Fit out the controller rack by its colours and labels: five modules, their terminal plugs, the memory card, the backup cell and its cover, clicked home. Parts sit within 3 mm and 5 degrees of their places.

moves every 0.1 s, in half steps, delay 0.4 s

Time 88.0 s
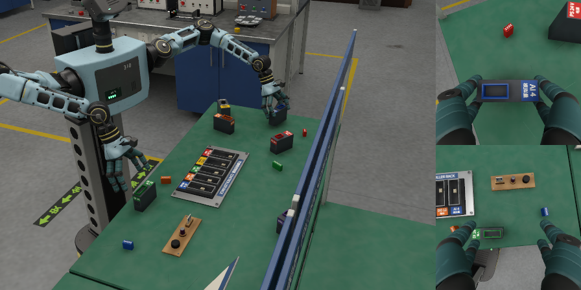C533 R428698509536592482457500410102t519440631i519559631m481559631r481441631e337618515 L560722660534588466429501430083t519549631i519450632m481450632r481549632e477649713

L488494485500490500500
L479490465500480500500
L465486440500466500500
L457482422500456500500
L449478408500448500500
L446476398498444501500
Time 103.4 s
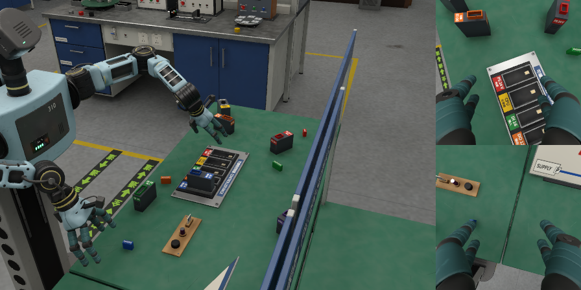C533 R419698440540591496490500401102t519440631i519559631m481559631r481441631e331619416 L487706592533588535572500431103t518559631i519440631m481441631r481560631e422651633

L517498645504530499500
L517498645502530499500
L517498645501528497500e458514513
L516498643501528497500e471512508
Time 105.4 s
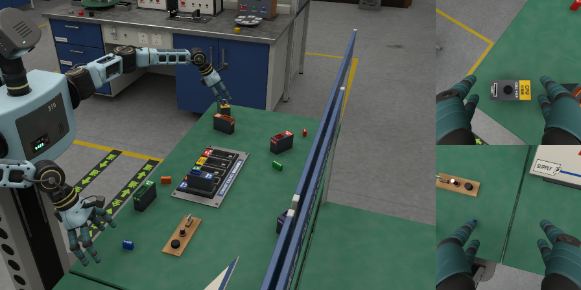C533 R419698441540592496490500401102t519440631i519559631m481559631r481441631e331619416 L500711680550586510520500402103t518559631i519440631m481441631r481560631e401656648

hold
L496496495
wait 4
L497508497
L496520495
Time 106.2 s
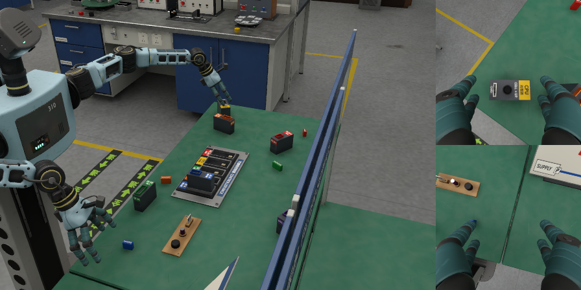C533 R419698441540592496490500401102t519440631i519559631m481559631r481441631e331619416 L500711679550586510520500402103t518559631i519440631m481441631r481560631e401656648

L496532495
L497540497
L497540497
L497538499
L497530499
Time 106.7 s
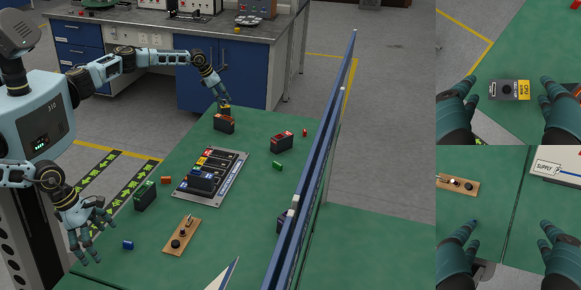C533 R419698441540592496490500401102t519440631i519559631m481559631r481441631e331619416 L500712679550586510520500402103t518559631i519440631m481441631r481560631e401656648

L497526499
L497518499
L497514499
hold
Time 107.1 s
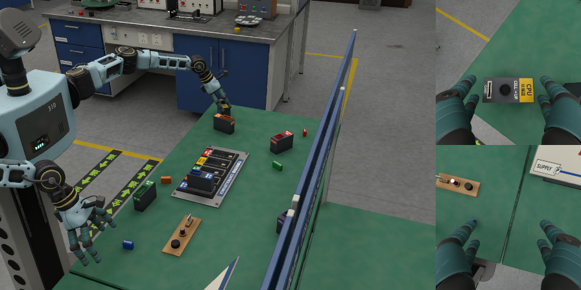C533 R419698441540592496490500401102t519440631i519559631m481559631r481441631e331619416 L500720678550586510520500402103t518559631i519440631m481441631r481560631e402657647

hold
hold
Lt500495500i500507500m500506500r500494500
Lt500488500i500513500m500512500r500488500
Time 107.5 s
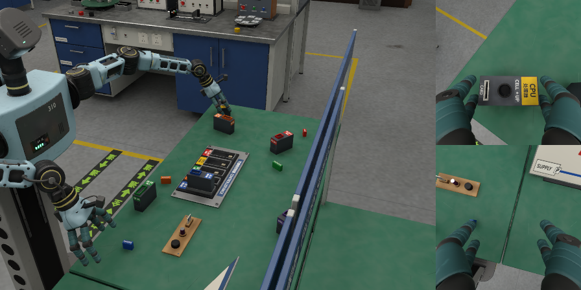C533 R419698441540592496490500401102t519440631i519559631m481559631r481441631e331619416 L500724678550586510520500402103t518559631i519440631m481441631r481560631e403657647

Lm500512500r500488500
Lt500498500i500505501m500504501r500496501
Lt500490501i500519501m500518501r500482501
Lt500476500i500538497m500537498r500463498
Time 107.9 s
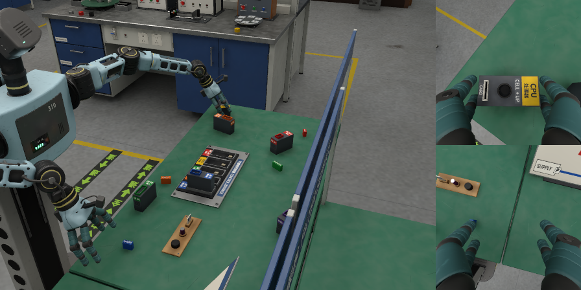C533 R419698441540592496490500401102t519440631i519559631m481559631r481441631e331619416 L500724678550586510520500402097t518557631i519443631m481443631r481557631e403657647

Lt500467497i500550490m500549491r500450491
hold
Li500549490m500548491r500451491
L497494499
L497490499
L497484499
L497480499
L497482497
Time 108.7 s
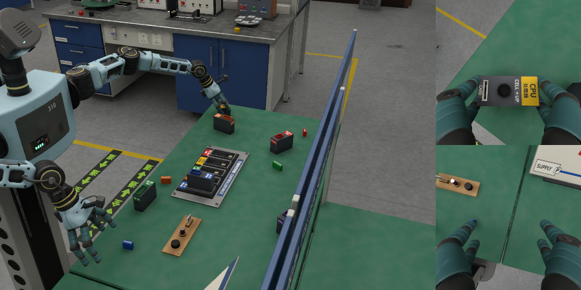C533 R419698441540592496490500401102t519440631i519559631m481559631r481441631e331619416 L500724678550586510520500402083t518550631i519450631m481450632r481550632e403657647

L497486497
hold
hold
hold
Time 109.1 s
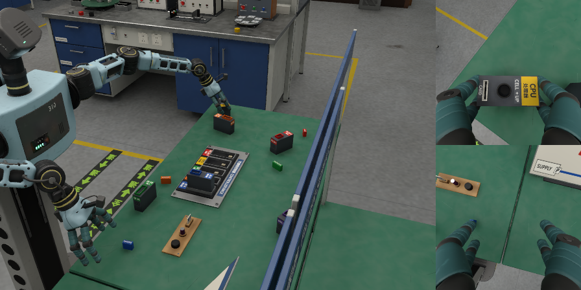C533 R419698441540592496490500401102t519440631i519559631m481559631r481441631e331619416 L500722678550586510520500402083t518549631i519450631m481450632r481550632e403657647

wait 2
L497474499
L497448497
L496420484499498498500
L495404468499492498500
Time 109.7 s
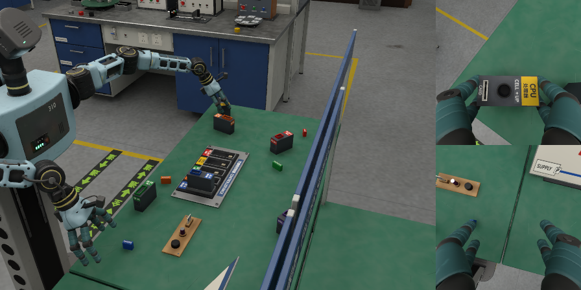C533 R419698441540592496490500401102t519440631i519559631m481559631r481441631e331619416 L500721678550586510520500402083t518549631i519450631m481450632r481550632e402657647

L494408436500482500500
L492420407500474500500e479504506
L491444384500468500500e488504502
L493462370499464498500e504502499
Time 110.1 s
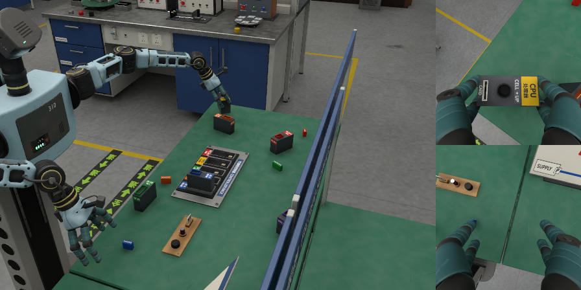C533 R419698441540592496490500401102t519440631i519559631m481559631r481441631e331619416 L500713677550586510520500402083t518549631i519450631m481450632r481550632e400656648

L491480365500462500500
L490494363500462500500
L490502361498462501500
L490508361498462501500
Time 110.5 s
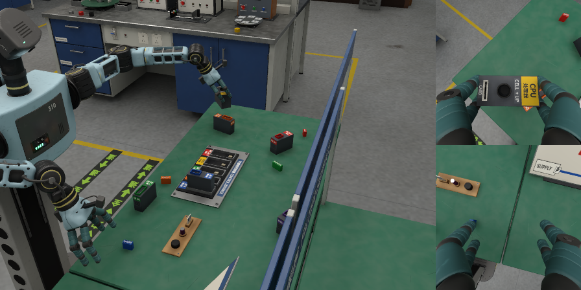C533 R419698441540592496489500401102t519440631i519559631m481559631r481441631e331619416 L499700661548586518535500406083t518549631i519450631m481450632r481550632e396657650

L491510360498464501500
L491514360500464500500
L490514361498464501500e582478444
L490514363498462501500e587476434
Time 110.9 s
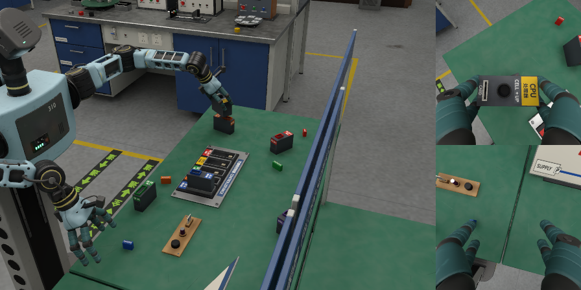C533 R419698441540592496490500401102t519440631i519559631m481559631r481441631e331619416 L497699639542586528556500417083t518549631i519450631m481450632r481550632e400655648

L491510365500462500500e587476423
L489512366500462500500e585482413
L491514371500464500500e580486405
L492518379498468501500
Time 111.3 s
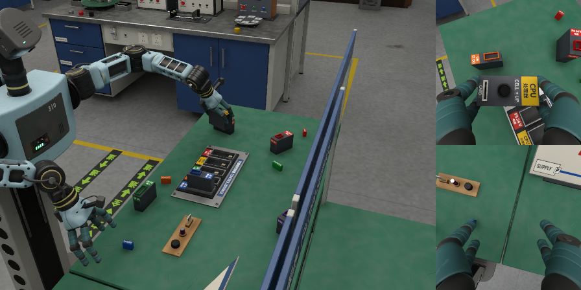C533 R419698441540592496490500401102t519440631i519559631m481559631r481441631e331619416 L496702615535586537573500431083t518549631i519450631m481450632r481550632e413652641

L492522396497472499500
L491530412497476499500
L493536434499482498500
L496542455500488500500
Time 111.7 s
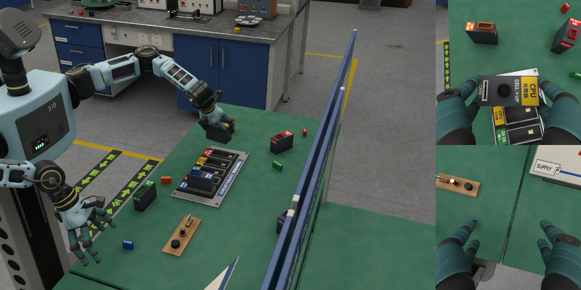C533 R419698441540592496490500401102t519440631i519559631m481559631r481441631e331618416 L494705592526586544586500450083t518549631i519450631m481450632r481550632e427649627

L497538474
L498532488
L497520497
hold
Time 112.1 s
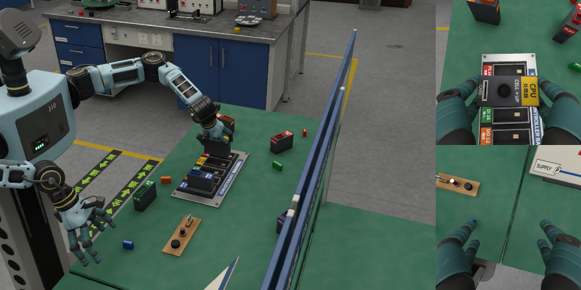C533 R419698440540592496489500401102t519440631i519559631m481559631r481441631e331619416 L493710578520586547593499462083t518549631i519450631m481450632r481550632e436650613

hold
hold
L498498501
hold
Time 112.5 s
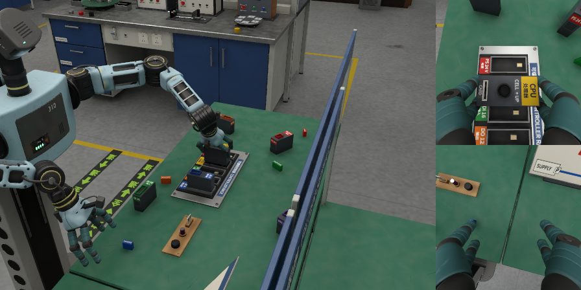C533 R419698440540592496490500401102t519440631i519559631m481559631r481441631e331619416 L493716575519586547593500464083t518549631i519450631m481450632r481550632e437652609

hold
hold
hold
hold
L498498501
hold
L499498503
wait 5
